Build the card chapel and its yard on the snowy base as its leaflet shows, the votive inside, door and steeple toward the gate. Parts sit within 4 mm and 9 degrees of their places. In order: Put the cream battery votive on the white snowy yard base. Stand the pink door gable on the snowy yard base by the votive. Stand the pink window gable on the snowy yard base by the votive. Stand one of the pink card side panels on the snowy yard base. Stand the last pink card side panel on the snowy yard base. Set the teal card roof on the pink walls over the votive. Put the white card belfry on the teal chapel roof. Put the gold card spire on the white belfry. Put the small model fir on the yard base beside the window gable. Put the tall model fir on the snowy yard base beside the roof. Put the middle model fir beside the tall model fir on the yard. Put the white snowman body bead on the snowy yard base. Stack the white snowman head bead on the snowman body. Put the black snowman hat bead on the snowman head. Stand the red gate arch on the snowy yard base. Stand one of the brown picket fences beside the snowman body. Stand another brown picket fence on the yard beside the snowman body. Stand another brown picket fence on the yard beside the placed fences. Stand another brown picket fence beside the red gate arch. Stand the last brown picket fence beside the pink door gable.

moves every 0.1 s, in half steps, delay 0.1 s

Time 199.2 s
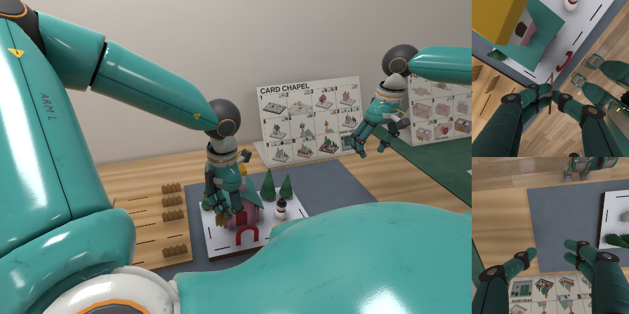C535 R589601400501600500402501479042t500470645i512529647m488529647e646540352 L492610355498600502574503432000t500508645i512494646m488493646e435512325

L600480519500454500500e595484534
L599486533500454500500e595496534
L595492548500454500500e593508533
L590494559502456500500
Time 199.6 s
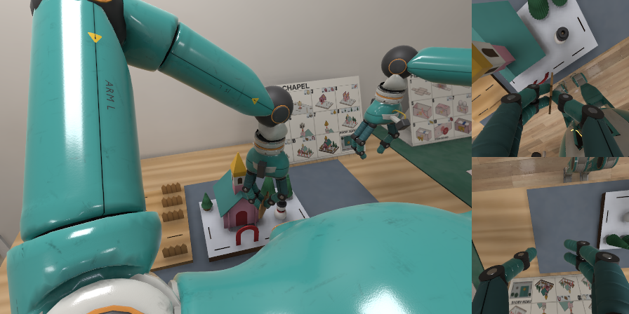C535 R589602400501600500402501479042t500470645i512529647m488529647e646540353 L514606360497600501593503462000t500508645i512494646m488493646e455508333

L585504564502456500500
L580512567500458500500
L572526561500464500500
L561542552502468500500
